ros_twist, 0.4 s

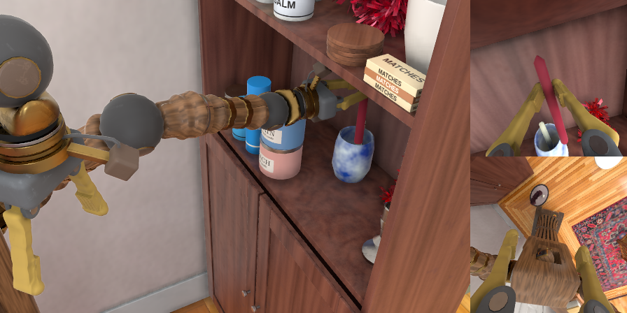R 361 61 1315, 0 0 -100, 0 -100 0, 100. L 603 681 1216, 75 66 6, 66 -75 0, 13. Camera 651 -195 1697, -28 74 -62, 94 35 0

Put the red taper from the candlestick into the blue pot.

right_twist: {linear: {x: 0.000, y: 0.000, z: 0.000}, angular: {x: 0.00, y: 0.00, z: 0.00}}
right_gripper: {position: 0.100}
left_twist: {linear: {x: -0.007, y: 0.087, z: -0.157}, angular: {x: -0.08, y: 0.06, z: 0.36}}
left_gripper: {position: 0.000}
